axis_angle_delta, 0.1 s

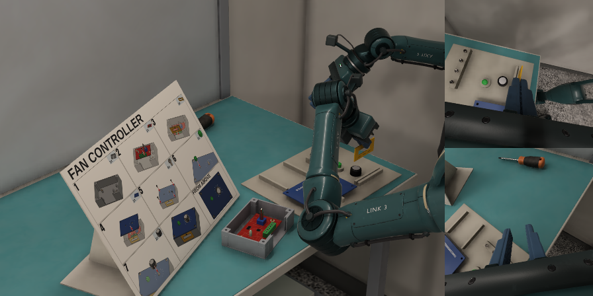R 523 -317 970, 63 31 -71, 44 -90 -1, 24. L 354 -172 964, -22 -60 -77, -94 34 0, 1. Base. Camera -11 1272 1783, 39 -78 -49, -90 -44 -2

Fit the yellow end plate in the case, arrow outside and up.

right position: 0.0 0.0 0.0
left position: 1.7 5.1 0.9; rotation: 0.01 -0.02 1.00 2.8; gripper: 0.0
base: 0.0 0.0 0.0
